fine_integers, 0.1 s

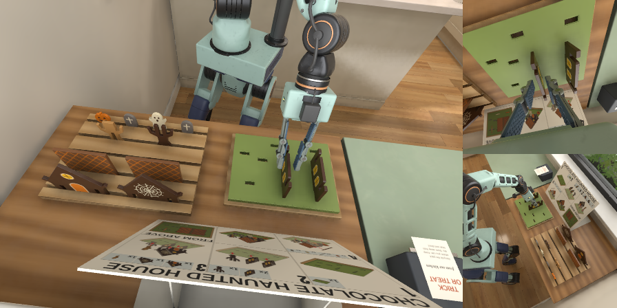R 406 352 76, 33 12 -94, -36 93 0, 30. Camera 772 340 545, -54 -21 -81, -45 89 7
40606,35249,7626,-5055,27408,910,2998

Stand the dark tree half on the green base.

40843,34184,10552,-3705,27665,692,2998
